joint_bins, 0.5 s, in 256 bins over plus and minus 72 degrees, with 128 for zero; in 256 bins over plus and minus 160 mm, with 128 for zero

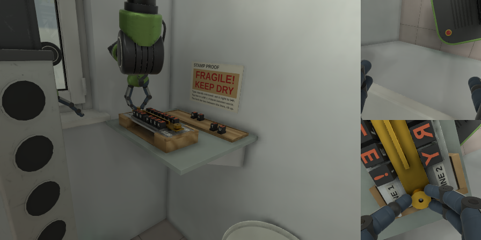R joints -47 5 92 -37 -94 -96, 408 40 80, -4 2 -100, -75 66 5, 19, tips 0 -21 144, 12 13 146, -12 17 146. L joints -22 -49 126 0 -97 2, 153 193 52, 32 -11 -94, -88 32 -34, 126, tips 0 75 145, 12 -74 147, -12 -74 147. Torso joints 791. Base. Camera -312 -472 309, 87 37 -31, 41 -91 4

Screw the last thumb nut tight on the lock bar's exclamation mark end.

124 125 149 126 115 116 120 128 113 129 128 147 129 128 145 128 127 128 128 128 128 129 255 128 128 128 128 128 128 128 128 128 128 128 128 128
